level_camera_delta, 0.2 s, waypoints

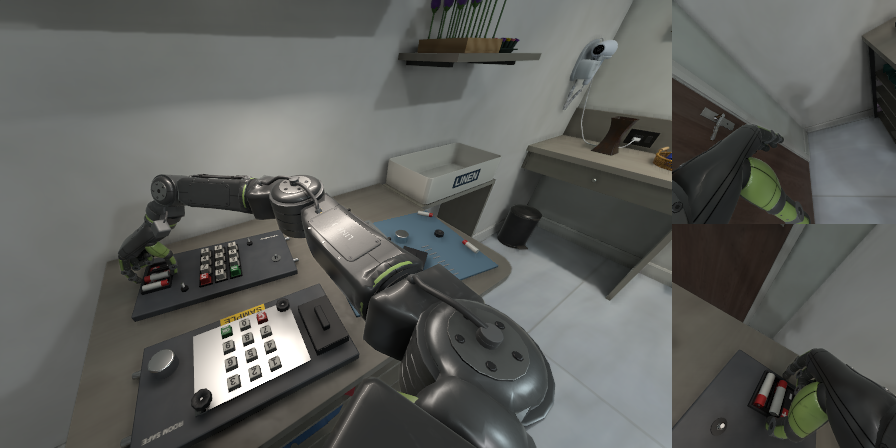R -430 436 409, 0 100 -1, -93 0 -37, 39, tips 15 9 124, 15 83 126, 6 44 67, -10 41 59, -22 41 53. L -554 249 -236, 0 100 0, 81 0 -58, 96, tips 15 12 123, 21 -106 124, 4 -106 125, -13 -107 122, -28 -104 102. Base. Head -54 35. Camera 475, 0 58 82, 100 0 0

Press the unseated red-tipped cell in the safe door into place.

R500500500500500500499t500501500i500500500m500500506r500499504l501499503 L500500500500500500500 B500501500
